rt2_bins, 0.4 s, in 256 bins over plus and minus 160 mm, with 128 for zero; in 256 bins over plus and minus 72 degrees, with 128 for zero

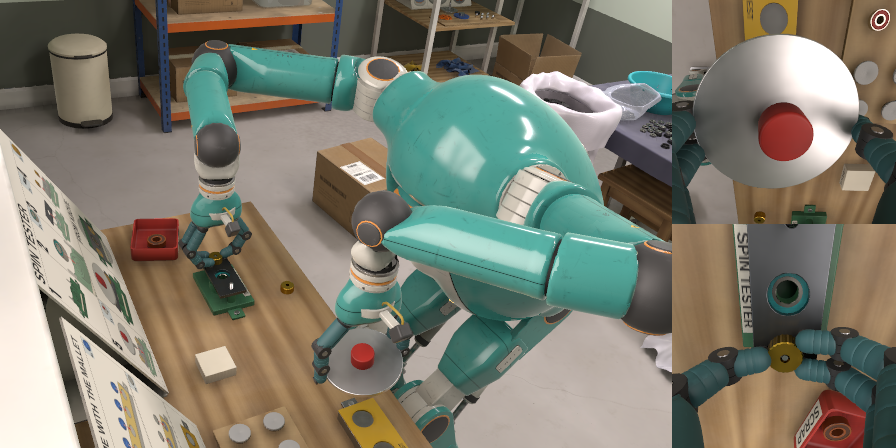R 484 -111 41, 1 0 -100, 100 9 1, 16, tips 0 -17 129, 12 16 131, -12 15 132. L 414 273 128, 0 0 -100, 100 0 0, 93, tips 0 58 145, 12 -54 147, -12 -51 147. Base. Camera 804 803 797, -43 -70 -56, -88 46 10

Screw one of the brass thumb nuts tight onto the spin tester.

0 128 129 128 129 128 44 253 128 127 129 128 129 128 128 129 128 128 128 128 128 128 128 97 128 128 128 128 128 128 128 128 128 128 128 128
